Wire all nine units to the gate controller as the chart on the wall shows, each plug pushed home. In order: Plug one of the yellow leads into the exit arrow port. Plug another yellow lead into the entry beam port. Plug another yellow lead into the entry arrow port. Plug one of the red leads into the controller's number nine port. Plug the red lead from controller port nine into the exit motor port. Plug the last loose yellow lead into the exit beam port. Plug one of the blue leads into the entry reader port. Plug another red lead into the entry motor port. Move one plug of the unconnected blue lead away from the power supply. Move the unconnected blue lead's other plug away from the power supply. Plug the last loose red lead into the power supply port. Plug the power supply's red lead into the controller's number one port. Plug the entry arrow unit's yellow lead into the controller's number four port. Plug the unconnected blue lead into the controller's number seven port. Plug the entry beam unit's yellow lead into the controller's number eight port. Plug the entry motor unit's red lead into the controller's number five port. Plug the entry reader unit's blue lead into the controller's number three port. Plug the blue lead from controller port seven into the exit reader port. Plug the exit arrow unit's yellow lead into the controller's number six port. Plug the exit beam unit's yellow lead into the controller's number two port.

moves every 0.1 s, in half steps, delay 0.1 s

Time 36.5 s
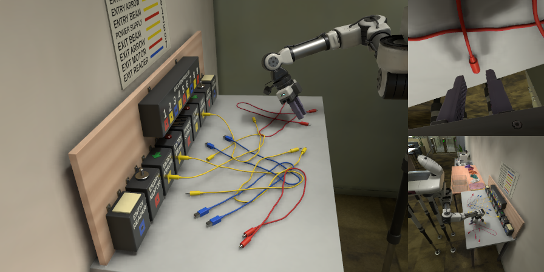C529 R580656560545586476546501589027e641586575

hold
R506514499502502501500
R510528495
R512532493
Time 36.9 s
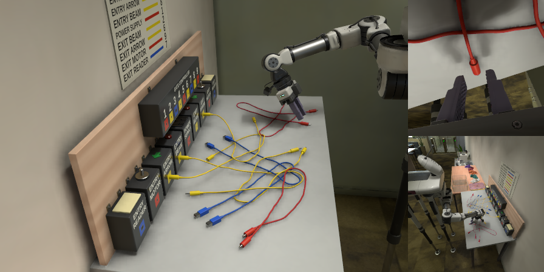C529 R581658560544586476547501588027e643587575

R508526495
R506516499
R503506499
hold
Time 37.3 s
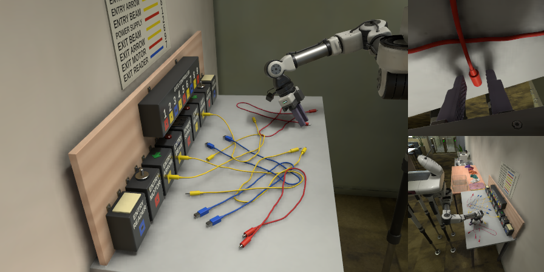C529 R582662559544586476547500588027e643589575

R500500500500500500472
hold
hold
hold
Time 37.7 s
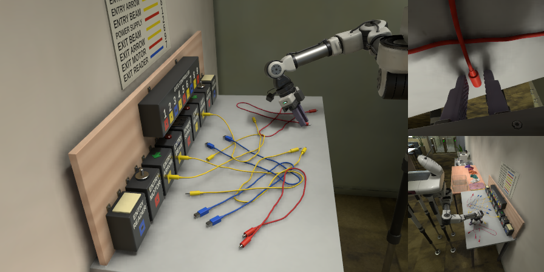C529 R582662559544586476547500588012e643589575

hold
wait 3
R496480502e501480498
R491456503500504500500
R482430502500524500500
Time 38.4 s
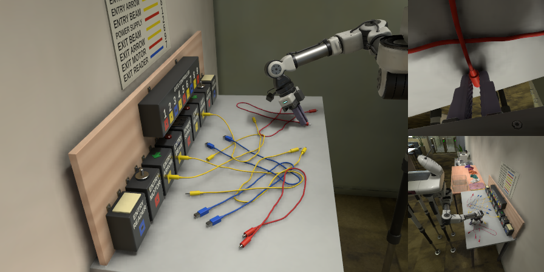C529 R582660559544586476547500588011e643586575

R473416502500546500500e510464492
R462416499498562499500e505462492
R450426496498568499500e500466493
R441442495498568499500e496474495
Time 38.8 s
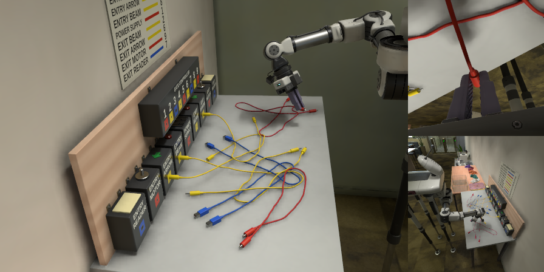C529 R575643559534586462574501567011e644579573

R434452495498568499500e495480497
R432462494498570499500e498482496
R431468496500570500500e503482495
R435470498500570500500e506484494
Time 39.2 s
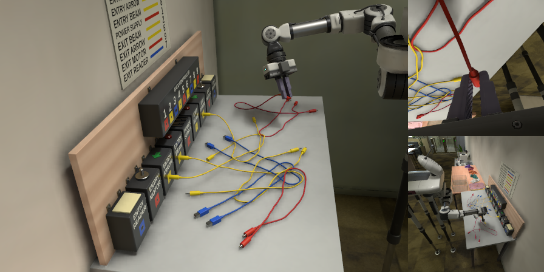C529 R562633558511585449597501523011e644575572

R435470498499568502500e513504499
R435472498499568502500
R436474499497570501500e513506499
R437472502498570499500e511500498
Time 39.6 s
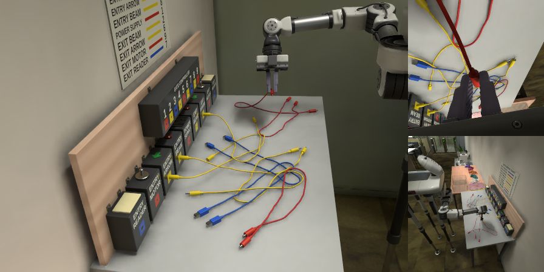C529 R548627558485585449597501474011e646574572

R436472504500570500500e508490495
R436472504500570500500e506484494
R437472505499570502500e500476493
R435470505499570502500e492478495
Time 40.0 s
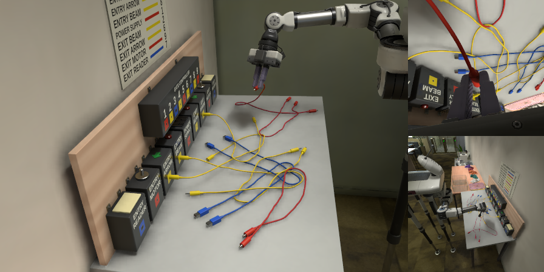C529 R534621558462584461572500430011e647571571

R434470507500570500500e482474495
R431472508500570500500e468478498
R429474511500570500500e457480501
R420478513499570502500e438486503
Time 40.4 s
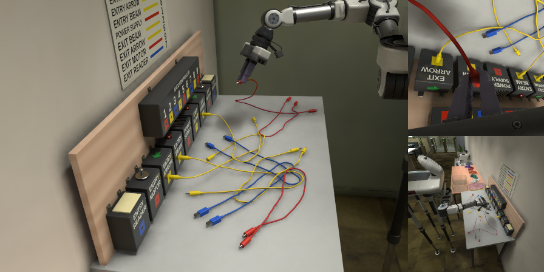C529 R522615560449584481535500406011e643568570

R413482517501568503500e419494505
R407492519502558501500e404516509
R406500520502546501500e399522506
R424506518500528500500
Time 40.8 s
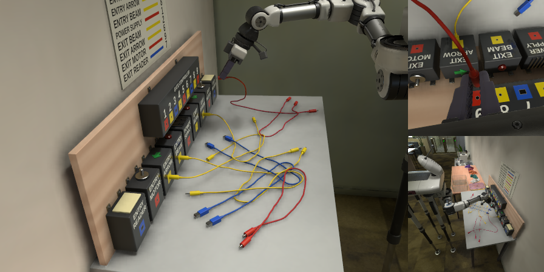C529 R502612563445583507486500401011e621569572

R449508512500512500500
R477506506
hold
hold
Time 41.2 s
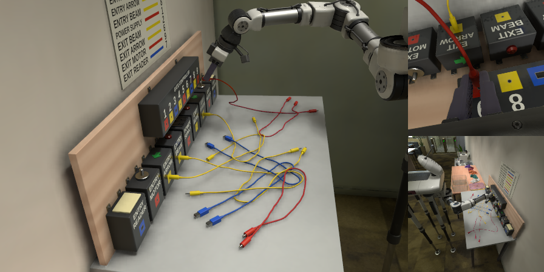C529 R493613565446583512478499403011e614570571

R500502500
hold
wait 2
R498500499
R496500500
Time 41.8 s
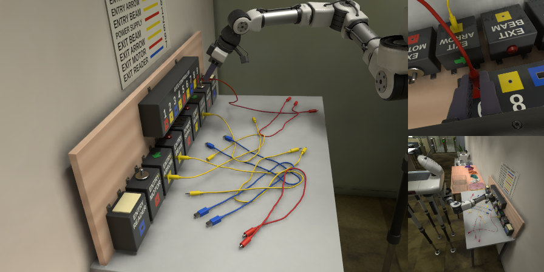C529 R493613565446583512478499403011e614570571

R493500500
R492500502
R491500503
R491500503
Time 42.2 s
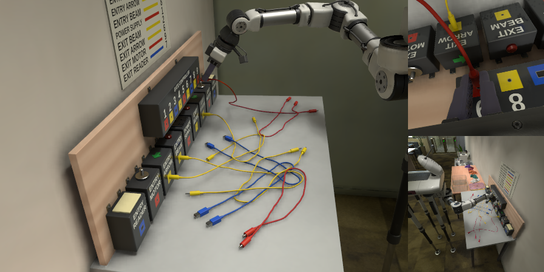C529 R491613565446583512478499402011e612570571

R489500502
R486500503502500501500
R483500504502500504500
R481502504
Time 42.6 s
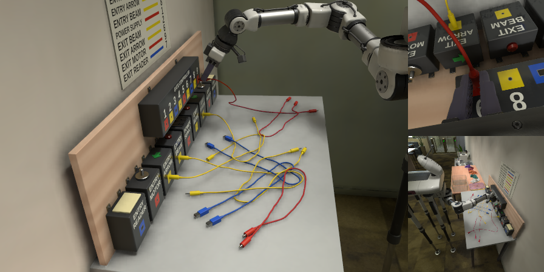C529 R490613566447584512478500403011e611570571

R478502505501500506500
R475504505
R471504505502498508500
R468504505
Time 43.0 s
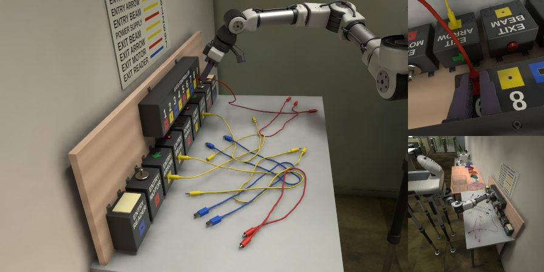C529 R489613566446583512478500403011e609571571

R473504504
hold
hold
hold
R487502501501500506500e501494498
